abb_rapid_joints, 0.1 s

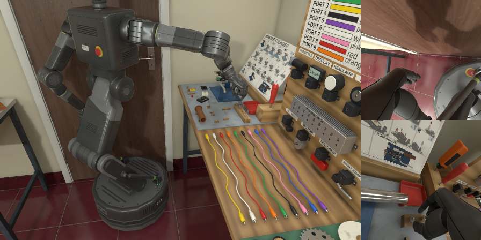R joints 76 79 -106 100 43 -72 114, 376 -555 900, 0 0 -100, 26 -97 0, 10, tips 15 29 124, 15 64 126, 6 43 75, -10 40 66, -21 39 60. L joints -44 6 1 76 4 -39 89, -70 257 531, -11 -55 -83, 5 -84 54, 96, tips 15 12 123, 21 -106 124, 4 -106 125, -13 -107 122, -28 -104 102. Torso joints 385. Base. Camera -740 -973 1484, 68 50 -54, 59 -81 0
T_ROB_R: MoveAbsJ [76.3,79.4,-106.1,100.1,42.7,-72.4,114.0], vmax, fine, tool0;
T_ROB_R: g_MoveTo 10.2;
T_ROB_R: Set_thumb [14.5,28.6,124.4];
T_ROB_R: Set_index [15.0,64.2,125.9];
T_ROB_R: Set_middle [5.9,43.4,74.7];
T_ROB_R: Set_ring [-10.1,40.4,66.1];
T_ROB_R: Set_little [-21.1,39.1,59.7];
T_ROB_L: MoveAbsJ [-43.9,6.5,1.3,75.9,3.5,-39.0,89.2], vmax, fine, tool0;
T_ROB_L: g_MoveTo 96.0;
T_ROB_L: Set_thumb [15.1,12.0,123.1];
T_ROB_L: Set_index [21.1,-105.7,124.2];
T_ROB_L: Set_middle [4.0,-106.2,125.3];
T_ROB_L: Set_ring [-12.5,-106.9,121.6];
T_ROB_L: Set_little [-28.1,-104.4,102.2];
Set_torso [385.0];
Set_base [0.0,0.0,0.0];

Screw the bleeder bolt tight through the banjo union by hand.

T_ROB_R: MoveAbsJ [75.9,79.1,-106.3,99.7,42.4,-71.9,114.3], vmax, fine, tool0;
T_ROB_R: g_MoveTo 10.7;
T_ROB_R: Set_thumb [14.6,28.4,124.5];
T_ROB_R: Set_index [14.5,65.0,125.9];
T_ROB_R: Set_middle [5.8,43.2,74.6];
T_ROB_R: Set_ring [-10.4,40.0,66.4];
T_ROB_R: Set_little [-21.4,38.5,59.2];
T_ROB_L: MoveAbsJ [-43.9,6.5,1.3,75.9,3.4,-39.0,89.2], vmax, fine, tool0;
Set_base [-0.1,0.1,0.0];
